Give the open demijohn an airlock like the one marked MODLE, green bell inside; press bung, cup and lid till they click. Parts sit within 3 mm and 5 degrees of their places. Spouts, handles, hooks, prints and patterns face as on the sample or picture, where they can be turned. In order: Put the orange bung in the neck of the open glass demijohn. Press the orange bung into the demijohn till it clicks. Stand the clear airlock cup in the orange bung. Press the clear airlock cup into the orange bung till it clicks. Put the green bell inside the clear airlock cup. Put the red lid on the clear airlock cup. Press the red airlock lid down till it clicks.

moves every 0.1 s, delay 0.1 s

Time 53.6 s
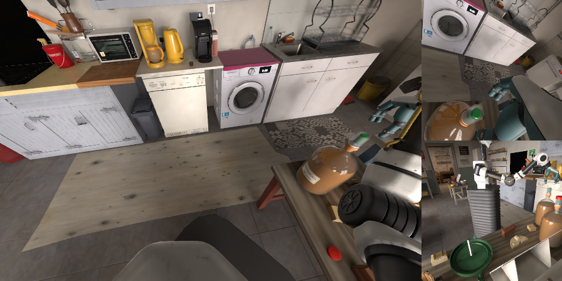C549 R639584333500600502538499592069t515505625i524589625m506589625r490540566l478539559e584583266

R509511447500494500500
R502521449500494500500
R495530454499494500500
R488538459499493501500
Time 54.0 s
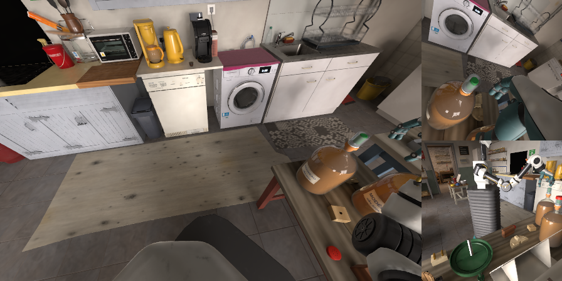C549 R642590313500600502531498595072t515503624i524590625m506590626r490540566l478539559e590597251

R485542464499492501500
R483545467499492500500
R482546470500493500500
R481546472500493500500
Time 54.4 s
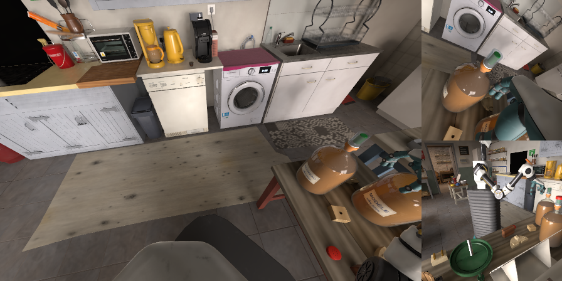C549 R637608299500600501521499598072t515503624i524590625m506590626r490540566l478539559e588612232

R481548473499492500500
R481548474499492500500
R481548476500493500500
R482549476500493500500
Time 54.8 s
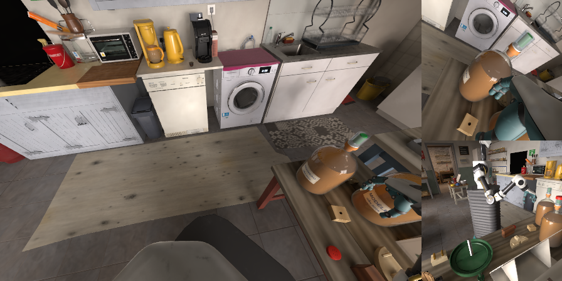C549 R630628288500600500511500599072t515503624i524590625m506590626r490540566l478539559e582622212

R483550475500493500500
R485549474500493500500
R486550474500493500500
R488549473500494500500
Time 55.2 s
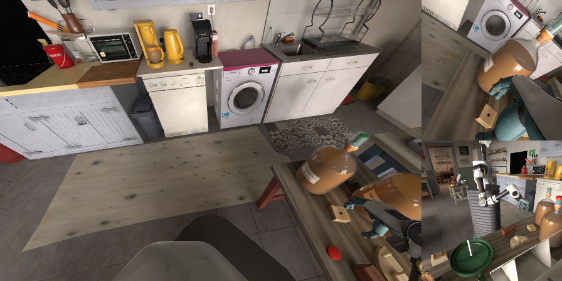C549 R624648278500600500501500600072t515503624i524590625m506590626r490540566l478539559e576625195

R490550471499495500500
R494546471500496500500
R498542472500497500500
R500533476
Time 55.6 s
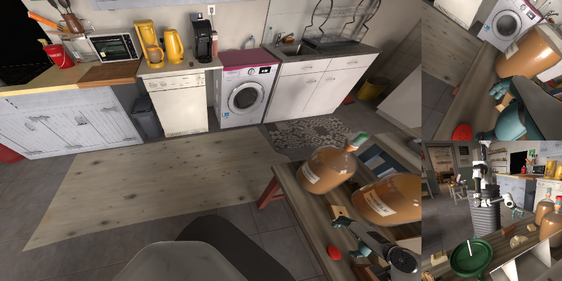C549 R621668267500600500494500600072t515503624i524590625m506590626r490540566l478539559e572625182

R501522483
R501511490
hold
hold
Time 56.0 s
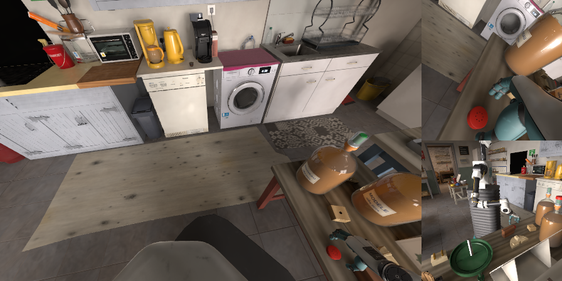C549 R621677260500600500493500600072t515503624i524590625m506590626r490540566l478539559e571623178

R499499500
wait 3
R500498501
hold
R500499501
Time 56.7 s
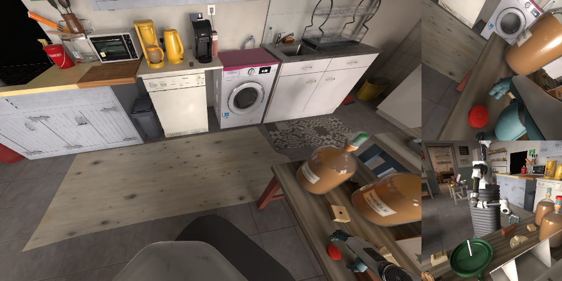C549 R621677260500600500493500600072t515503624i524590625m506590626r490540566l478539559e571623178

hold
hold
hold
R499506501t500505500i500494500m500495500
R499513502
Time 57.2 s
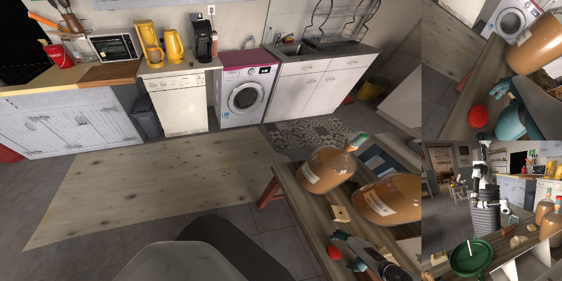C549 R622677260500600500493500600072t515503624i524590625m506590626r490540566l478539559e571624179

R499520502t500505500i500494500m500495500
R499521501t500504500i500494500m500495500
R499517500t500504500i500495500m500495500
R499510500t500504500i500495500m500495500
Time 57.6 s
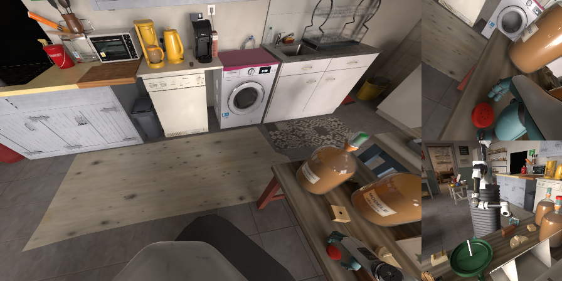C549 R621685261500600500493500600058t515509624i524581625m506583626r490540566l478539559e568626183

Rt500504500i500495500m500495500
Rt500504500i500495500m500495500
R499499501t500504500i500495500m500495500
Rt500504500i500495500m500495500
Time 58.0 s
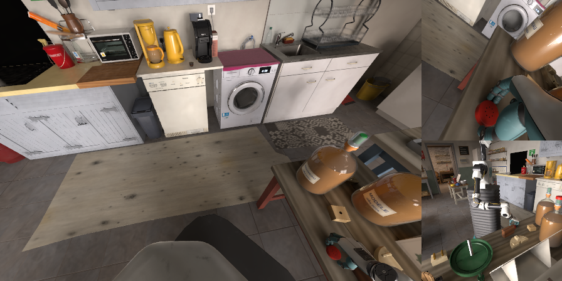C549 R621687261500600500493500600046t515514624i524575625m506576626r490540566l478539559e568627183

Rt500504500i500495500m500494500
Rt499500500i500501500m500494500
Ri500501500m500494500
Rt500505499i500497499m500499499
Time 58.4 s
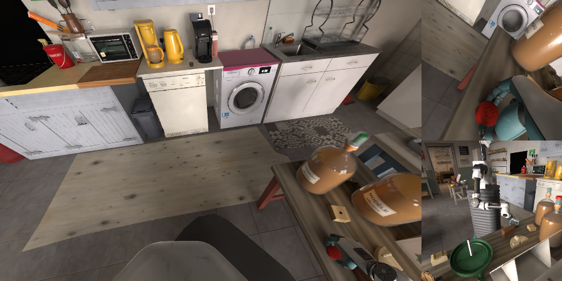C549 R621687261500600500493500600042t515515625i524573625m506571626r490540566l478539559e568627183

Rt501513498i499494499m500497498r500500498l501501498
Rt501515498i499494499m500496498r500500497l501501497
Rt501512498r500500497
Ri500493499m500494498r500500497l501501498
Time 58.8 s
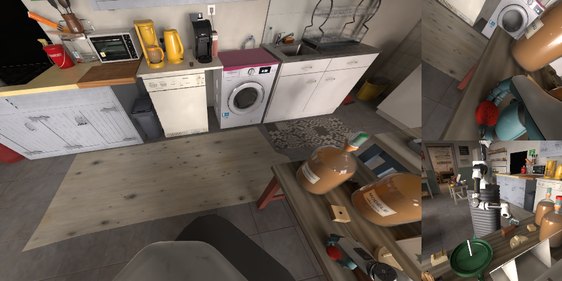C549 R621687261500600500493500600039t515517624i524572625m506571625r490540564l479539557e568627183

Rt501512498r500500497l501501498
R499494500i499493499l500500498
R499486500t501513498m500494498r500500497l500500498
R499474505l500500498
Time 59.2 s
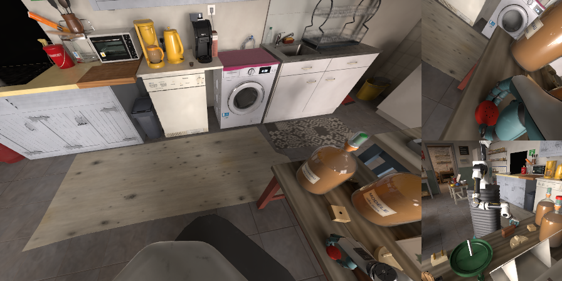C549 R621686261500600500493500600039t515517624i524571625m506571625r490540560l479540554e569626182

R499460512500501500500t501514498r500501497l500501498
R501449519500503500500l500501498
R503445523500503500500i499492498m500493498
R505444526500503500500t501515498r499501499l500501499
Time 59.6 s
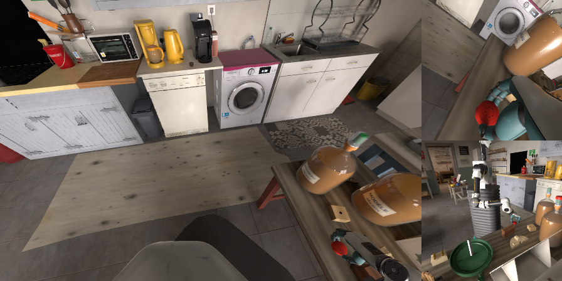C549 R622670266500600500496500600039t515517624i524571625m506571625r490541557l478541552e572625184

R507445526500504500500
R509446526500505500500r500501499
R511446526500505500500t501516497r500501499
R512446526500504500500
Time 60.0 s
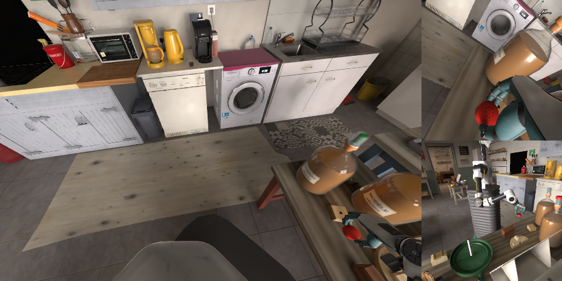C549 R625648276500600500502500600039t515517624i524571625m506570625r490542556l478542551e579624196

R512447527500504500500t501517497
R513447529500504500500
R513448530500505500500
R513449530499505500500
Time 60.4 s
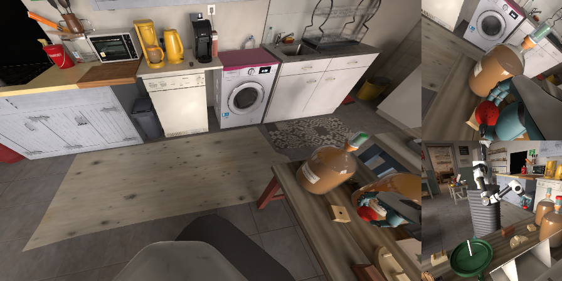C549 R630628287500600501507499600038t515517624i524571625m506570625r490543556l478542551e586619216

R513449531500505500500
R513450534500504499500
R512453536500504499500
R510455540500504499500
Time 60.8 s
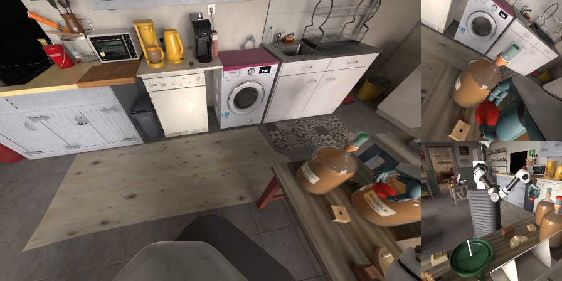C549 R636608300500600500514500599038t515517624i524571625m506570625r490543556l478542551e589608238

R509459543500504500500
R505464547500504500500
R501470551500504499500
R496479553
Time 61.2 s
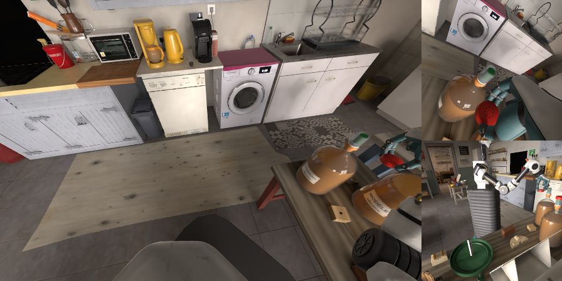C549 R640593318499600500519500598038t515517624i524571625m506570625r490543556l478542551e588591258

R493488552501502499500
R491496542
R492500530
R494501516
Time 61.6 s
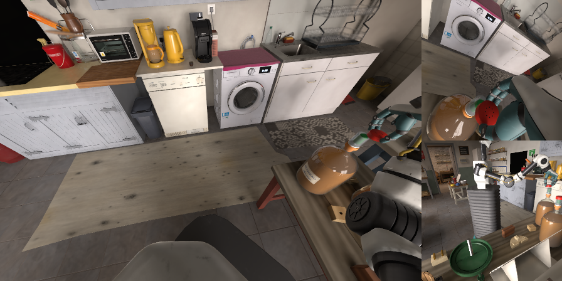C549 R637589336499600500521500598038t515517624i524571625m506570625r490543556l478542551e583580268

R497500506
hold
hold
hold
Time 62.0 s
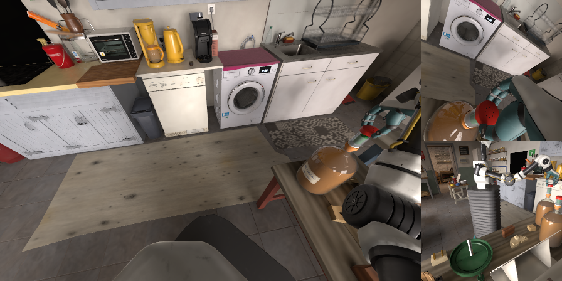C549 R637590339500600500522500598038t515517624i524571625m506570625r490543556l478542551e583579268

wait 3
R498498499
hold
hold
R498498500
hold
hold
R498501500
R498505500
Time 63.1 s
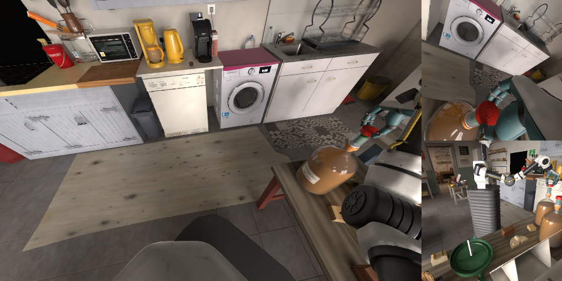C549 R636590339500600501522500598038t515517624i524571625m506570625r490543556l478542551e582580268

R498508499
R498507499
R499505500
R499504500
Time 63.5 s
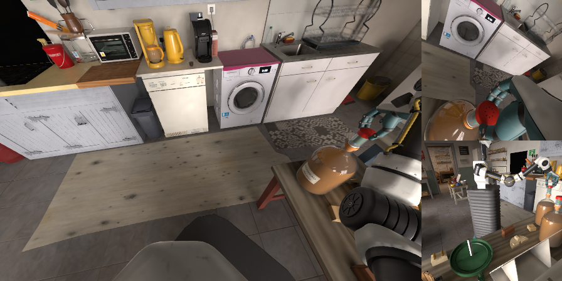C549 R636593339500600501522499598038t515517624i524571625m506570625r490543556l478542551e582582268

hold
R498500499
hold
hold
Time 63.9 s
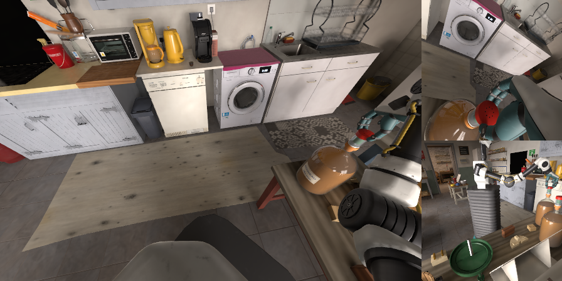C549 R636594339500600501522499598038t515517624i524571625m506570625r490543556l478542551e582583267

Rt501508499i500496499m500496499
R498499500t501500500i500499500m500499500
Rt500498500i500502500m500502500
Rt500496500i500504500m500504500
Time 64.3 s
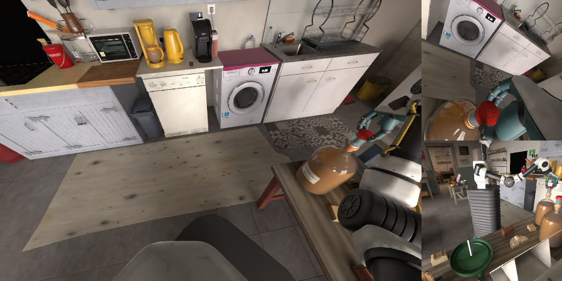C549 R636595339500600501522500598041t515515624i524572625m506572625r490543556l478542551e582583267

Rt500491500i500512500m500513500r500499502l500499501
Rt500491500i500512500m500513500r500497503l501498505
Rt500496500r500498506l500499503
Rr500499504l501498504
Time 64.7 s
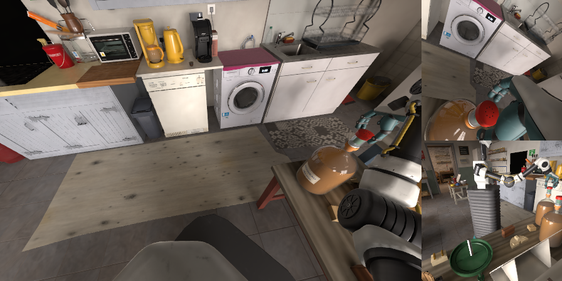C549 R636595339500600501522500598063t515507624i524585625m506585625r490540560l478540554e582583268

Rr500500503l501498503
Rr500500502l501499503
R499493500r500500502
R499484502r500500502l500500502
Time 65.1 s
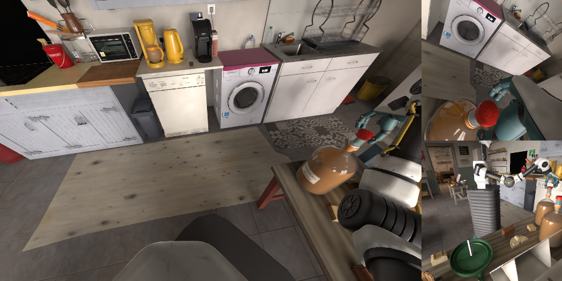C549 R636594339500600501522500598063t515508624i524585625m506586625r490540563l479539558e582582268

R500480508r500500502
R501484515r500500502
R502492520
R503498522
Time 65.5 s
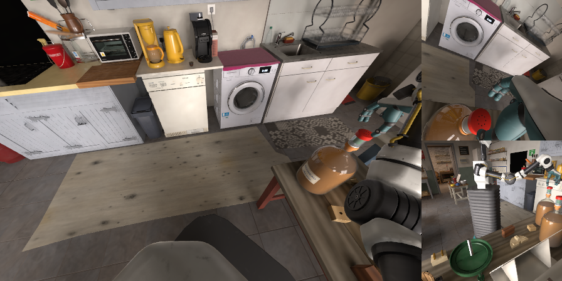C549 R637589343500600500522500598063t515508624i524585625m506586625r490540565l479539559e583576270

R502504517
R501509509
R499513502
R499515500501500500500
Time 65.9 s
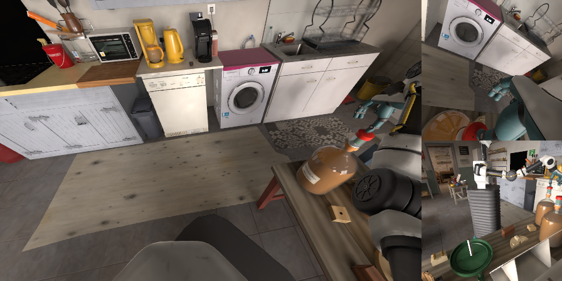C549 R639591349500600501522499598063t515507624i524585625m506586625r490540566l479539559e583569272

R498518499502500500500t500501500
R499523499
R499525499501500501500
Rt501502501
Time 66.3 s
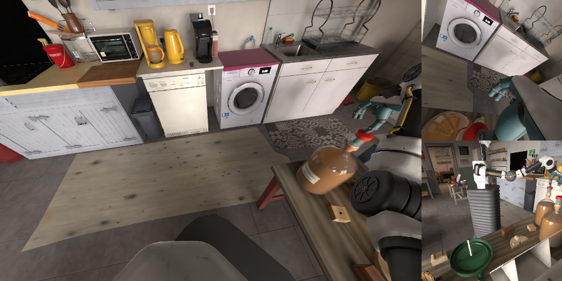C549 R640592350500600502522498598063t514508623i524585625m506586625r490540566l479539559e584569273

hold
R500525500t502501502
hold
R500523500t503500502
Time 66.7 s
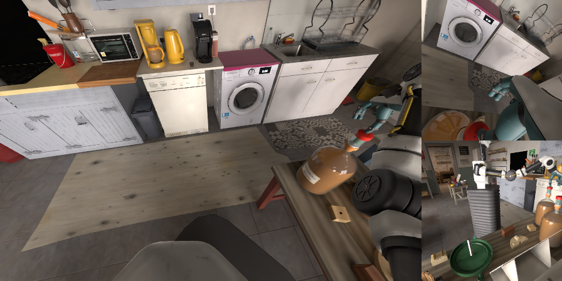C549 R639592350500600501522499598062t514509624i524585625m506586625r490540566l479539559e584569273

R500512501500499500500
R500500502499500500500
R499490502
R497480499
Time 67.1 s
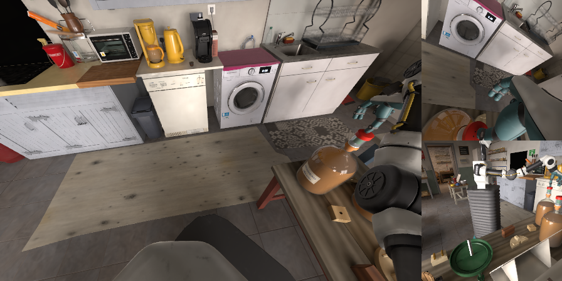C549 R638591349499600498522502598062t516509626i524585625m506586625r490540566l479539559e583566272

R489467492t500499499
R483462486t499500499
R483468487
R488480491
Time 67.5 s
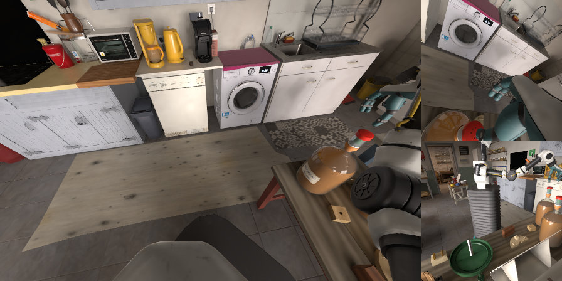C549 R635580346500600500522500598062t516509625i524585625m506586625r490540566l479539559e582568273

R493490496t499500500
hold
R498498499
R498498499
